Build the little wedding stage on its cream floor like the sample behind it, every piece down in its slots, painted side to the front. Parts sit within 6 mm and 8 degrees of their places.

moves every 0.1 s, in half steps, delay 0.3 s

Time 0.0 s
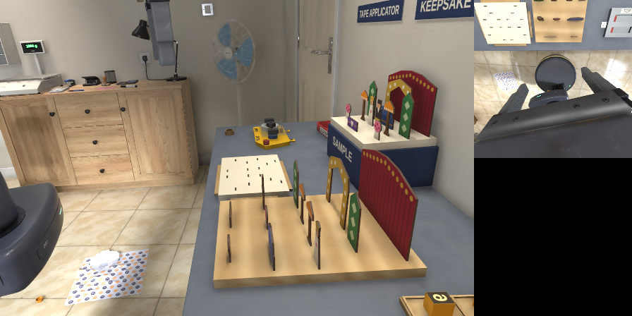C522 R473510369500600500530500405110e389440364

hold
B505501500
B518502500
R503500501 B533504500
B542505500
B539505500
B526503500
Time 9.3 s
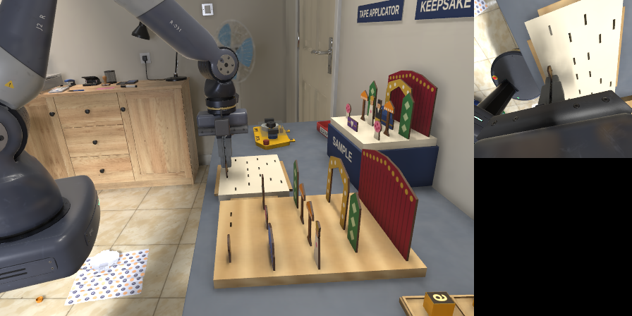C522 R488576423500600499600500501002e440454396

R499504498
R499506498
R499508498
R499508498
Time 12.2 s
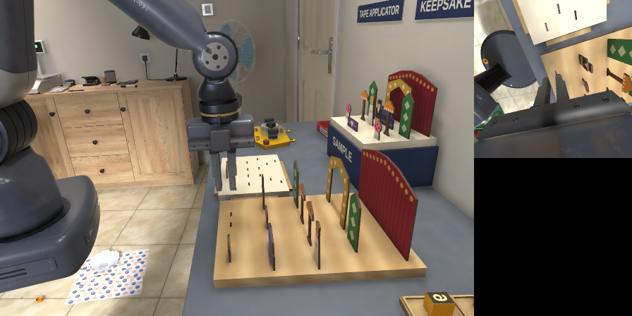C522 R491569377500600499600500501014e434447375

R505500415
R503500433
R503502456
R501504474
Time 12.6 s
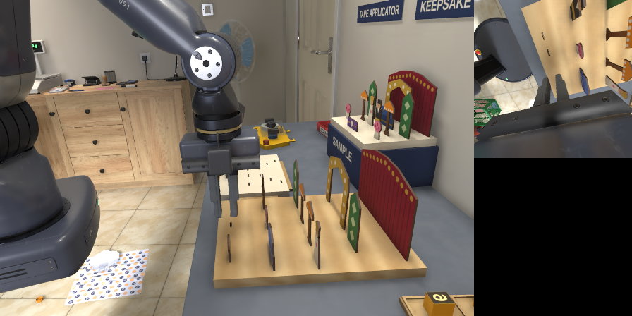C522 R491569355500600499600500501014e435448366

R500504487
hold
R500502500
hold
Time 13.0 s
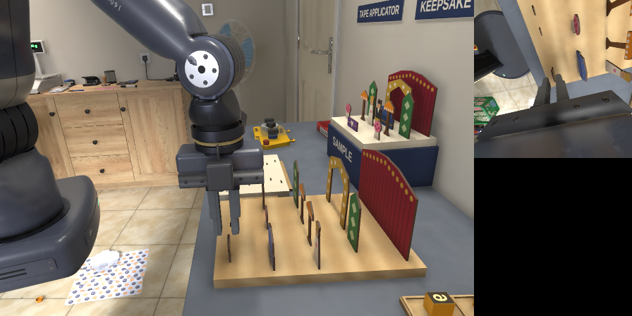C522 R492569346500600499600500501014e436449361

hold
hold
R500508500
R500520500
R500532500
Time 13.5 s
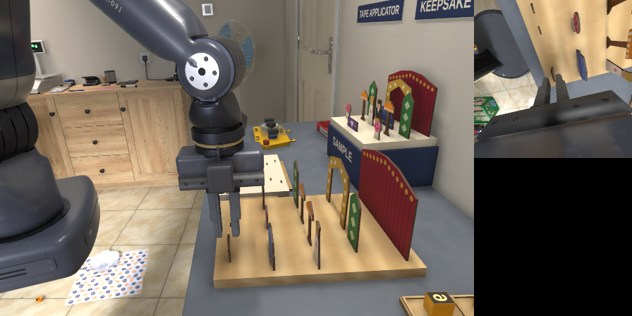C522 R492570346500600499600500501014e436449361

R501536502
R501530502
R498518501
R498508501
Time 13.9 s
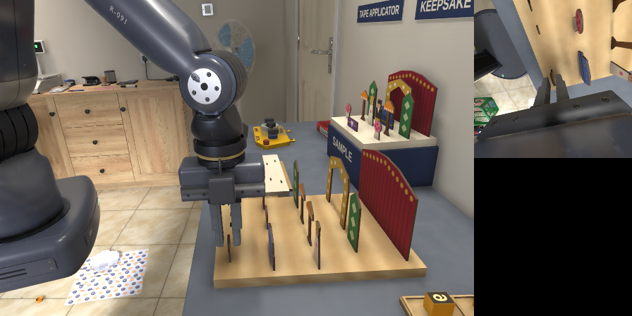C522 R492575346500600499600500501014e439450360

hold
R500500500
R499500498499500498486
hold
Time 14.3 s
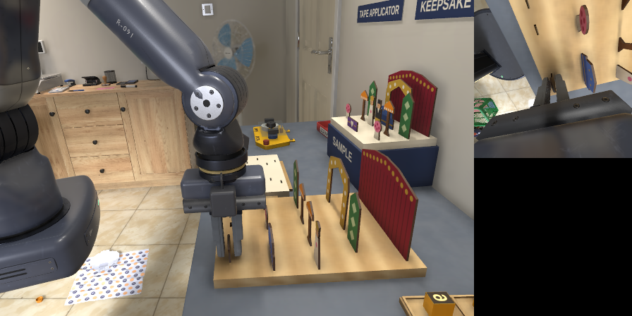C522 R492579346500600499600500501014e443452360

R500498500500500500500
R500498500
hold
hold
R500486500
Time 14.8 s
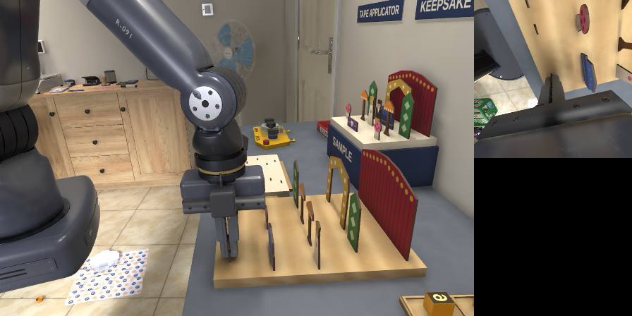C522 R492579346500600498600500501003e442452360

R500470500
R500458504
R498456511
R498466535
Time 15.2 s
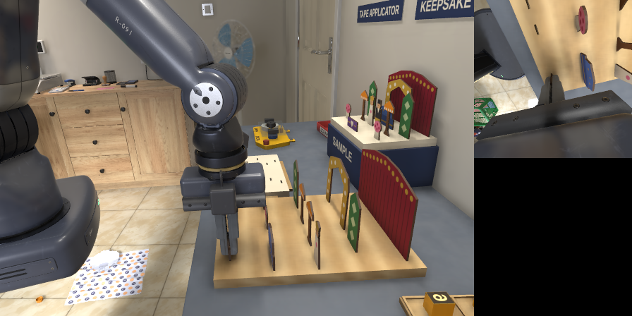C522 R492577346500600498600500501002e442452360

R499482562
R500490585
R498492599
R498496603
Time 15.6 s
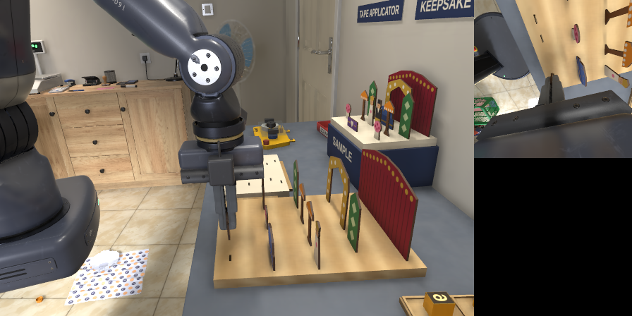C522 R492569352500600498600500501002e436448363

R500498604
R500498604
R498498605
R500498604
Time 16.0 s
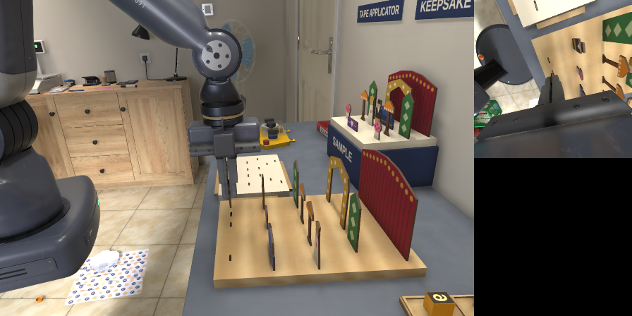C522 R492568373500600498600500501002e434447372

R501500606
R500500604
R498500605
R499502603
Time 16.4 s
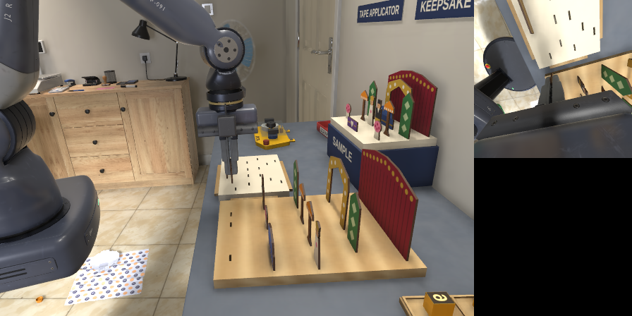C522 R493567397500600498600500501002e435448381

R499504603
R499508601
R499510594
R500514581
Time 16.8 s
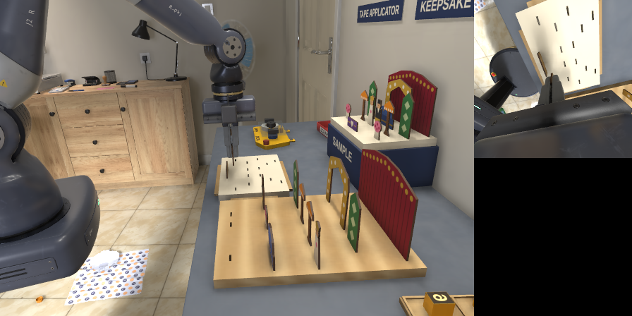C522 R493568420500600498600500501002e437451391

R500518564
R499520539
R499518515
R499512503
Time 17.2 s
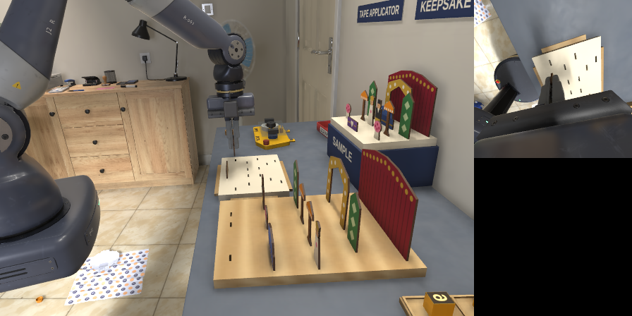C522 R493571440500600498600500501002e440456402

hold
hold
hold
hold
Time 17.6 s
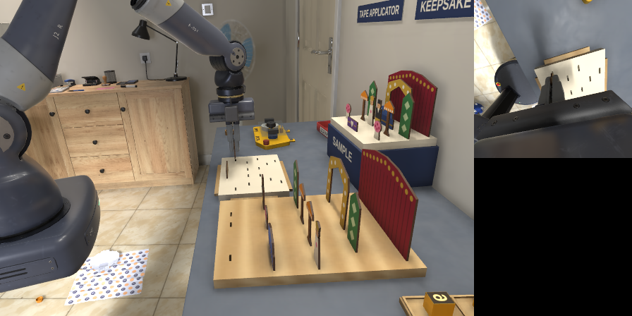C522 R493574443500600498600500501002e442459406

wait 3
R499500498
R501504497
R501506497
R499506498
hold
R499504496
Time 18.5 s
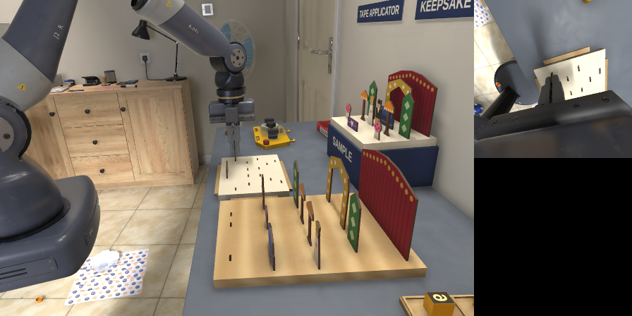C522 R493575443500600498600500501002e443459406

R499506498
R499508498
R499508498
R499508498
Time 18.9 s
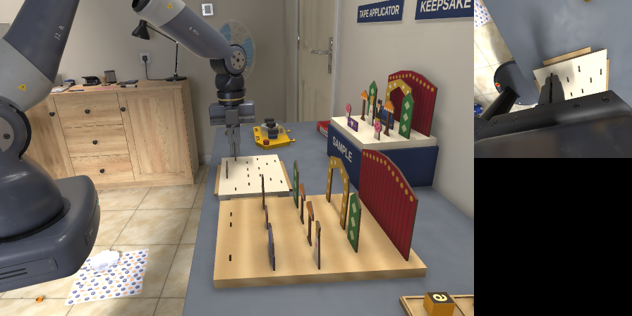C522 R493576443500600498600500501002e443460406

R499506498
R499504498
R499502498500500500512
hold
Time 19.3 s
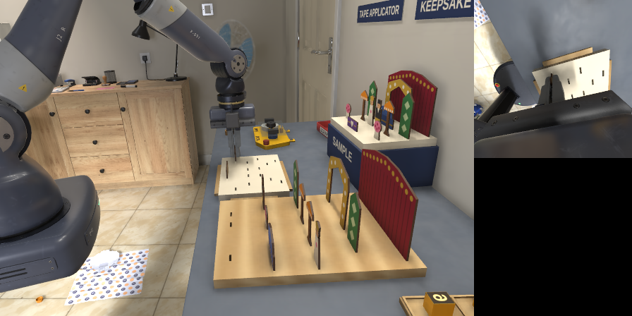C522 R493578443500600498600500501002e444461407

hold
hold
hold
hold
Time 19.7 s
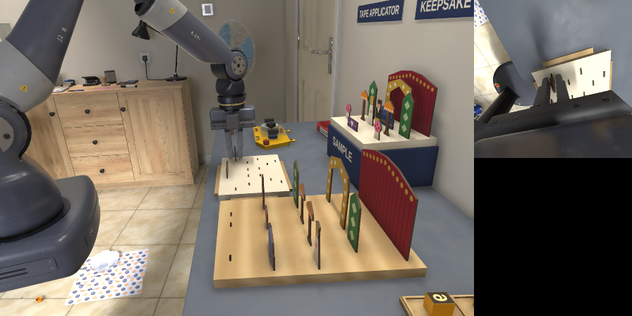C522 R493579443500600498600500501014e444461407

R497484499
R497468499
R499448498
R500436494
R504438475
R509448450
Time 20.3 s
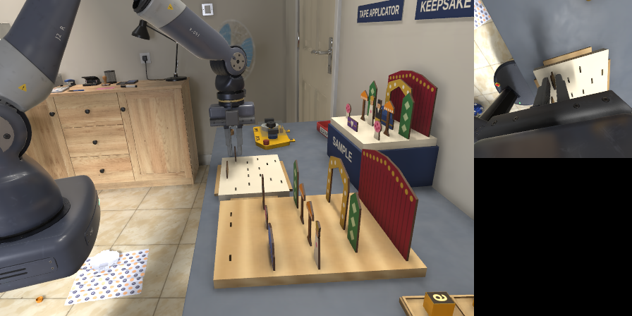C522 R493576443500600498600500501014e443460406

R514464422
R516476405
R520484397
R520490397
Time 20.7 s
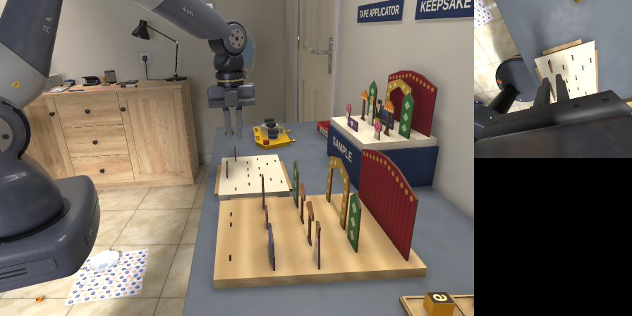C522 R494563438500600499600500501014e438454400

R520494397
R520496397
R520498397
R520500397
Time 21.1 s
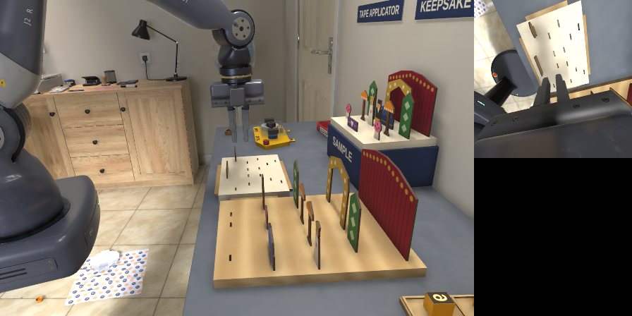C522 R498560417500600499600500501014e436450389

R520500397
R520502397
R517510402
R515520409
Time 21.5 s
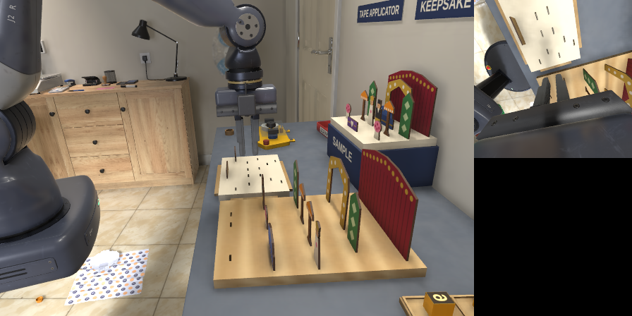C522 R502559394500600499600500501014e437449380

R512532429
R510540452
R506538475
R501526491
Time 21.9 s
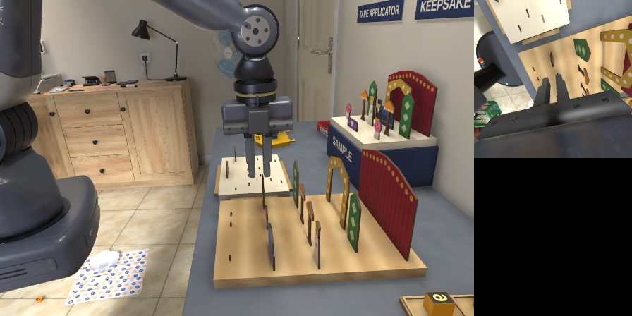C522 R506562373500600499600500501014e440450372

R497514499
hold
hold
hold
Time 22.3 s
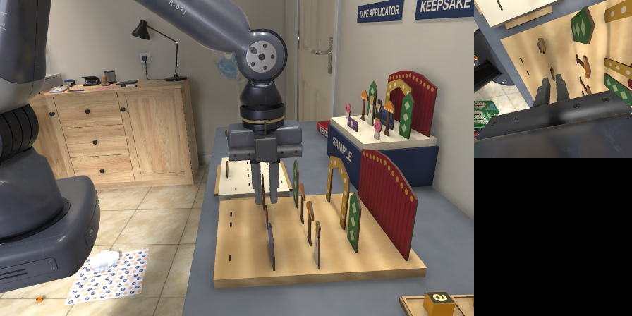C522 R508569366500600499600500501014e445453369

R500508500
R500520500
R500532500
R500536500
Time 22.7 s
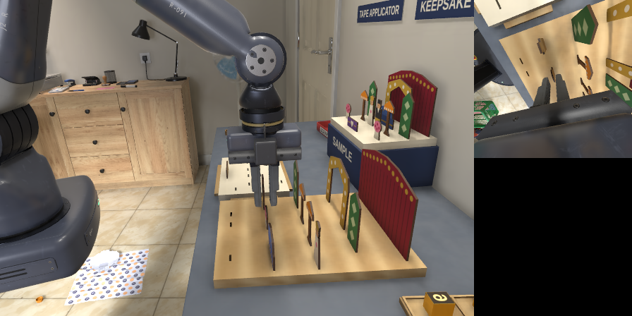C522 R508570366500600498600500501014e445453369

R498530501
R500518500
R500508500
hold
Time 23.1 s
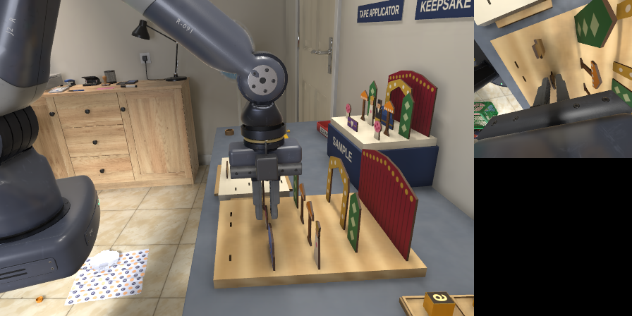C522 R508577366500600498600500501014e449456369

hold
R497498499502500499486
hold
hold
hold
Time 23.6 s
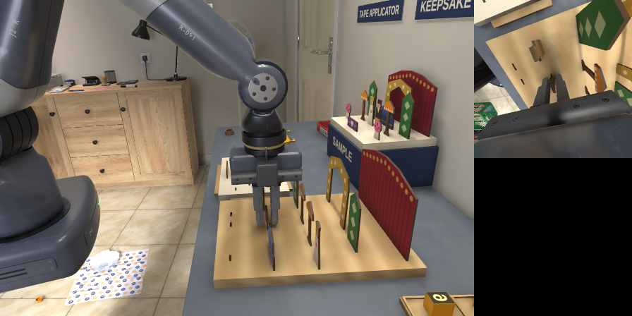C522 R508579366500600498600500501014e451457369

hold
hold
R500484500
R498466501
R495442508
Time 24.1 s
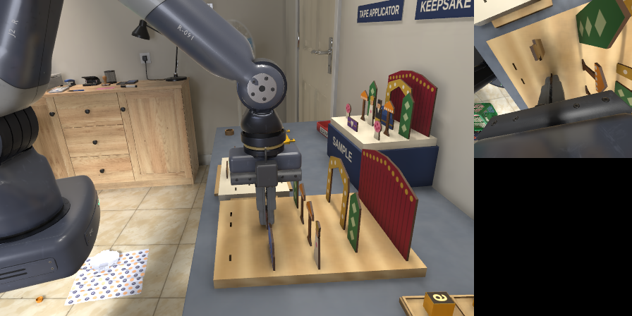C522 R508579366500600499600500501002e451457369

R491424522
R479426548
R468444574
R462470593
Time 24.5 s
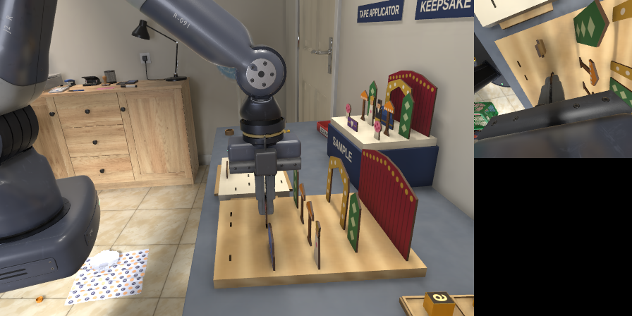C522 R507572367500600499600500501002e446454370

R459492598
R463516595
R463534586
R474550563
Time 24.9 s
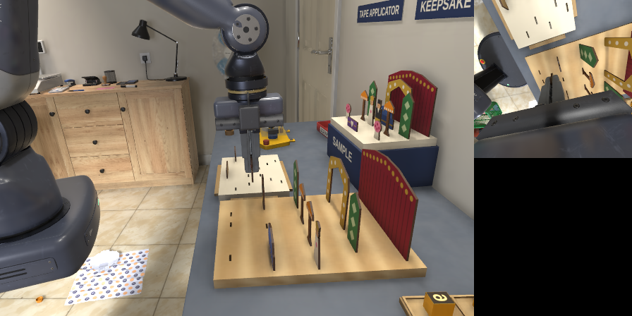C522 R502560382501600499600499501002e436448376

R484558538
R493548515
R496532506
R499516498
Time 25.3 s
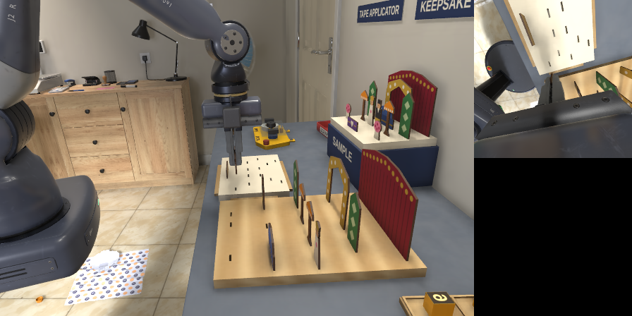C522 R495566400500600499600500501002e436449383

R499506498
hold
hold
hold
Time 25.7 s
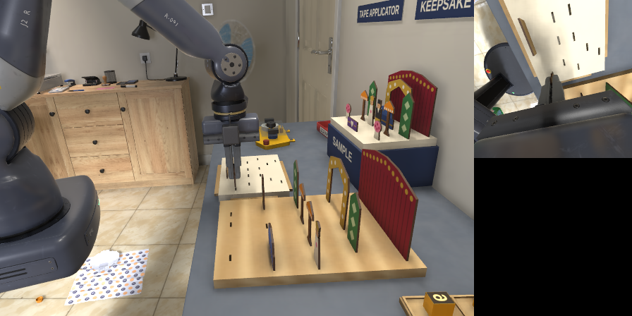C522 R494574402500600499600500501002e440452386

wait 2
R499500498
R501504497
R501506497
R499504498
R498504501
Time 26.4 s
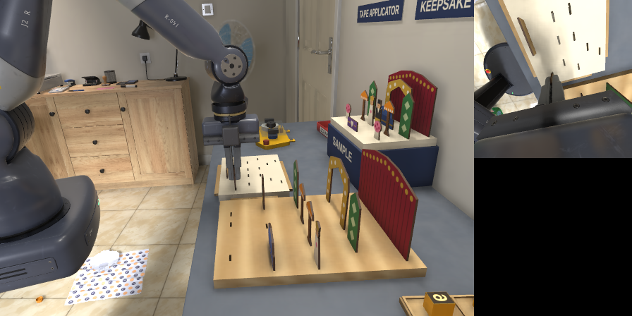C522 R494575402500600499600500501002e441452386

R500504500
R499506498
R499508498
R499510498
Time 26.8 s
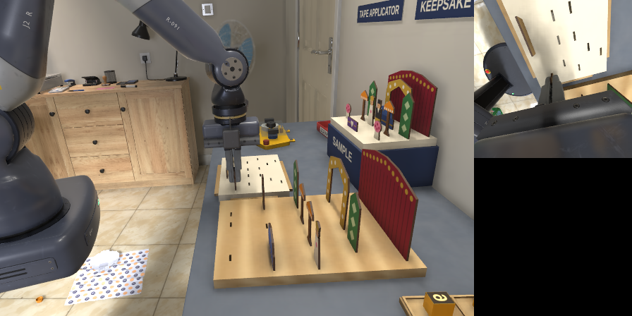C522 R494576402500600499600500501002e442452386

R499508498
R497506499
hold
R500500500500500500512
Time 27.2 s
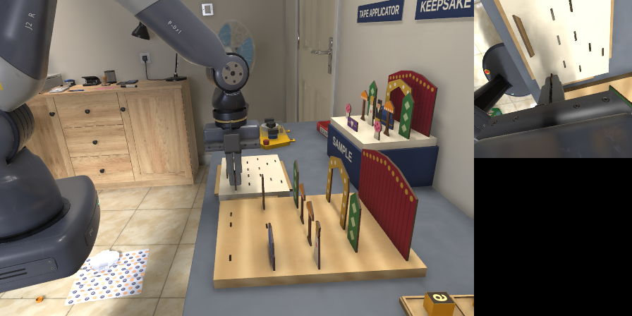C522 R494578402500600499600500501002e443453386

R500500500
hold
hold
hold
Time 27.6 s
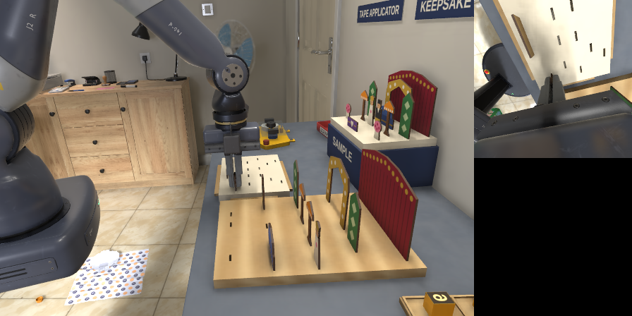C522 R494579402500600499600500501008e443453386

hold
R499486498
R499472498
R499454498
R500442494
R505446473
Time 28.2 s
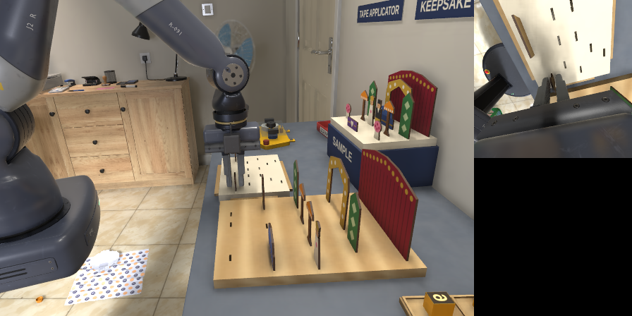C522 R494578402500600499600500501014e443453386

R511458449
R519472425
R522484411
R526490403
